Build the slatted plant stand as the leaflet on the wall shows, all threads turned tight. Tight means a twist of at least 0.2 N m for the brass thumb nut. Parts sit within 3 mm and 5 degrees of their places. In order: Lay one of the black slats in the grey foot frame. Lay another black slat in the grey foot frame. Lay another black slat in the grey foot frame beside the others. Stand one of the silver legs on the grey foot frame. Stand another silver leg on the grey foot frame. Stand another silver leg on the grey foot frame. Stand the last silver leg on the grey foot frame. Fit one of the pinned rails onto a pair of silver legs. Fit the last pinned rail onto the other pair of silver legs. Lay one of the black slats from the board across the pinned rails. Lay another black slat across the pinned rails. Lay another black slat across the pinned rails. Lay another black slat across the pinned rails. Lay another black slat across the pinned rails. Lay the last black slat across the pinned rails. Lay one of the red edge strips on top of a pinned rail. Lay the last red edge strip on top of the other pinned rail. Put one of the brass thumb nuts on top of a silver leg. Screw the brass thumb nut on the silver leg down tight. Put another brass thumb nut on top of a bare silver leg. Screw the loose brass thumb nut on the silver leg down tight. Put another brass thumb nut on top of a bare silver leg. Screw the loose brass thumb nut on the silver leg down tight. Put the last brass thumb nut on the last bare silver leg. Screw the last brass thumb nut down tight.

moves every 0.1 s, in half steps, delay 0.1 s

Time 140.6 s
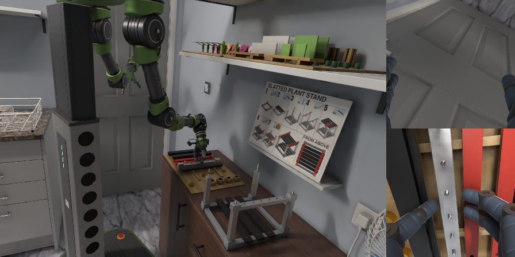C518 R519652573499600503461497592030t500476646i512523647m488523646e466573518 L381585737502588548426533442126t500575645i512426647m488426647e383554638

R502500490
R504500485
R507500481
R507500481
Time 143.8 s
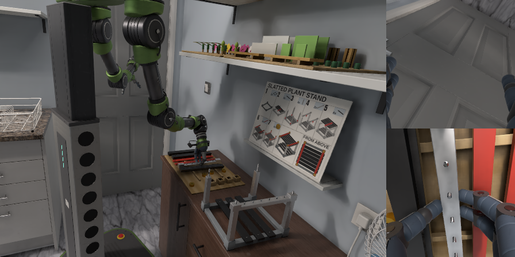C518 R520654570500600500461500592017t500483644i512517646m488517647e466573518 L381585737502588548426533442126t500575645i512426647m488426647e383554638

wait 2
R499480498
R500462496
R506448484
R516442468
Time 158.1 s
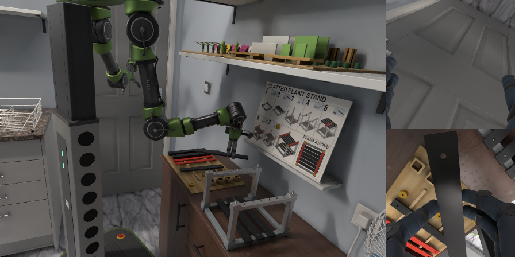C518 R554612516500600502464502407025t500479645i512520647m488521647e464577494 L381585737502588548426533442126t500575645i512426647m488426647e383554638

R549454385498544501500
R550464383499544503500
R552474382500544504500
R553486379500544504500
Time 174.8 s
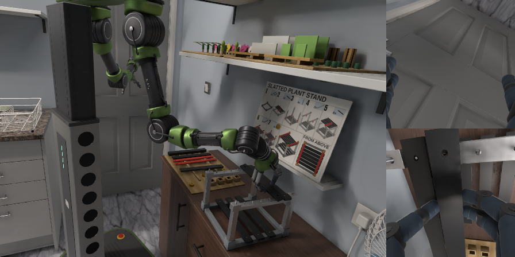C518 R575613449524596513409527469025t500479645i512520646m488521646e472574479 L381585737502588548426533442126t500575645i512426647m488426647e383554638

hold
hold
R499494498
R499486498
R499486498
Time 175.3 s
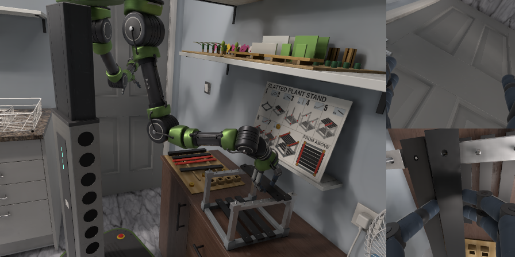C518 R575613449524596513409527469025t500479645i512520646m488521646e472574479 L381585737502588548426533442126t500575645i512426647m488426647e383554638

hold
hold
hold
hold
R499506498502500499500
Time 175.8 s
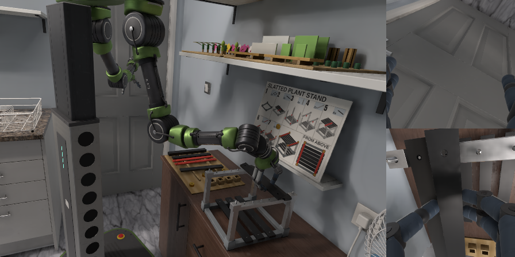C518 R575611449524596513409527469025t500479645i512520646m488521646e472574479 L381585737502588548426533442126t500575645i512426647m488426647e383554638

R499514498
R498514496
hold
Rt500512497i500490497m500488495
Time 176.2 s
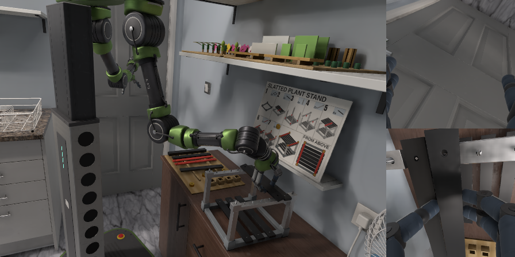C518 R575613449524596514409527469025t500479645i512520646m488521646e472574479 L381585737502588548426533442126t500575645i512426647m488426647e383554638

hold
hold
R499494498
R499486498
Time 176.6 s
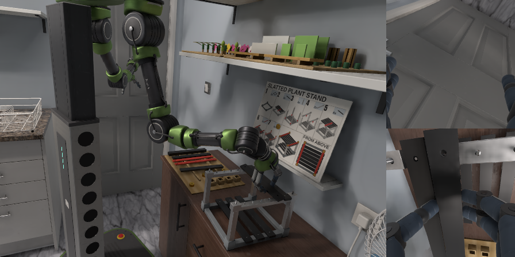C518 R575613449524596514409527469025t500478645i512520646m488520645e472574479 L381585737502588548426533442126t500575645i512426647m488426647e383554638

R499486498
hold
hold
hold
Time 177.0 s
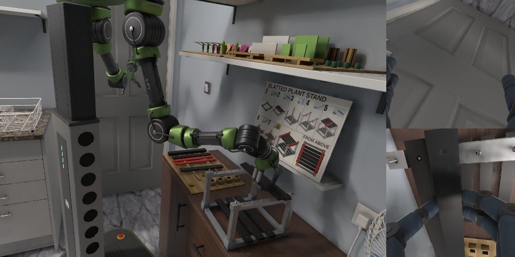C518 R575612449524596514409527469025t500478645i512520646m488520645e472574479 L381585737502588548426533442126t500575645i512426647m488426647e383554638

R497500499502498495500
R497504497500500491500
R497510497500500491500
R497512497
R499510498
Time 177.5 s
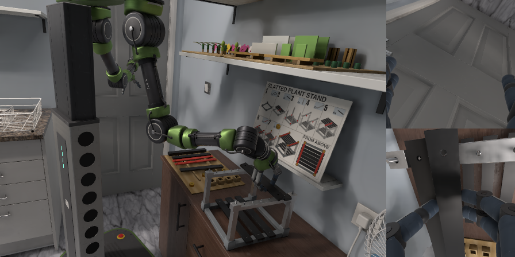C518 R575613449528595514410531469025t500478645i512520646m488520645e470575480 L381585737502588548426533442126t500575645i512426647m488426647e383554638

hold
hold
hold
R500492500
R500486500
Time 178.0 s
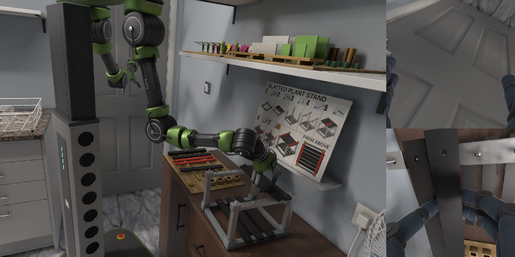C518 R575613449528595514410531469025t500478645i512520646m488520645e470575480 L381585737502588548426533442126t500575645i512426647m488426647e383554638

R499484498
hold
hold
hold
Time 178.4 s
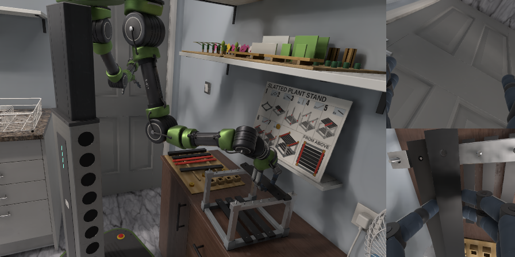C518 R575611449528595514410531469025t500478645i512520646m488520645e471575480 L381585737502588548426533442126t500575645i512426647m488426647e383554638

hold
R498504501501500497500
R496508502500500496500t500514495i500492498
R496512502500500496500
R497512499
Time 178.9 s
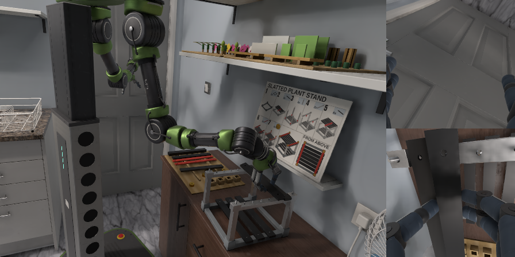C518 R575612449530595514411533469025t500478645i512520646m488520645e470575480 L381585737502588548426533442126t500575645i512426647m488426647e383554638

hold
hold
hold
R499488503500500504500
R500476504499500507500
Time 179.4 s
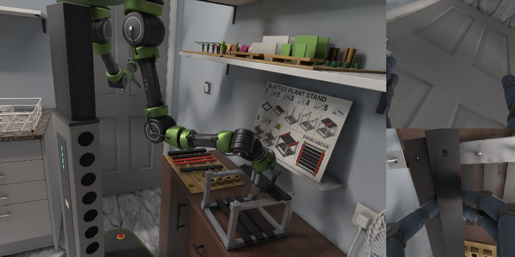C518 R575613449531594514411533469025t500478645i512520646m488520645e469575481 L381585737502588548426533442126t500575645i512426647m488426647e383554638

R502474504
hold
hold
hold
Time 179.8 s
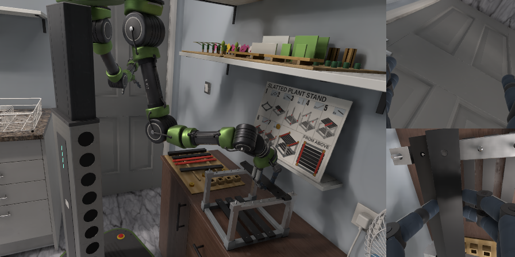C518 R575610450528595513410530469025t500478645i512520646m488520645e470575480 L381585737502588548426533442126t500575645i512426647m488426647e383554638

hold
R499508498498500501500
R497516499
R497522499
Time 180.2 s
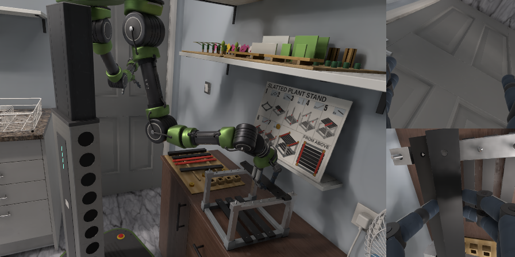C518 R575611450527595513410530468025t500478645i512520646m488520645e470575480 L381585737502588548426533442126t500575645i512426647m488426647e383554638

R497520499
hold
hold
hold
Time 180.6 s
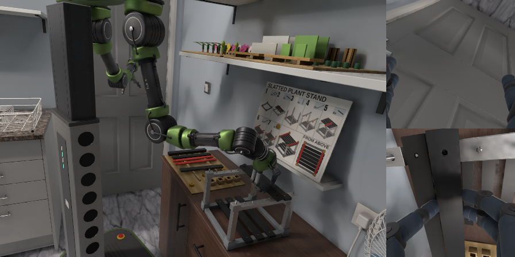C518 R575614450527595512410530468025t500479645i512520646m488520645e470575481 L381585737502588548426533442126t500575645i512426647m488426647e383554638

R499492498
R499486498
R499484498
hold
hold
